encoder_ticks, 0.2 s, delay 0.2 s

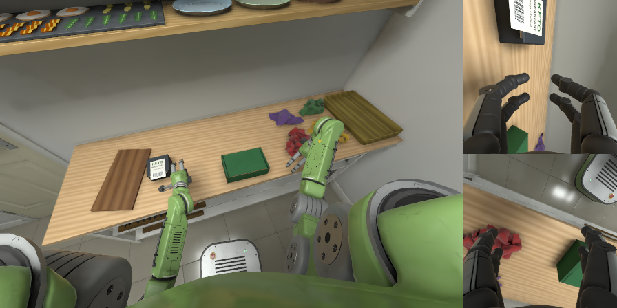R joints 31 -6 54 65 131 138 -23, 478 -424 995, 10 1 -99, -52 85 -4, 126, tips 18 -74 147, 18 74 147, -18 74 147, -18 -74 147. L joints -13 -28 10 116 134 49 24, 512 182 996, 88 17 -45, 44 8 89, 34, tips 18 25 147, 18 -25 147, -18 -25 146, -18 25 147. Torso joints 832. Base. Camera 110 -27 1666, 56 -7 -83, -13 -99 -1
2395,1976,2667,2789,3536,3618,1784,126,18,-74,147,18,74,147,-18,74,147,-18,-74,147,1899,1730,2165,3371,3575,2605,2326,34,18,25,147,18,-25,147,-18,-25,146,-18,25,147,832,0,0,2048

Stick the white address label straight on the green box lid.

2404,1999,2649,2773,3550,3604,1786,126,18,-74,146,18,73,147,-18,73,147,-18,-73,147,1879,1740,2166,3363,3549,2624,2339,34,18,25,147,18,-25,147,-18,-25,147,-18,25,147,832,-30,57,2113
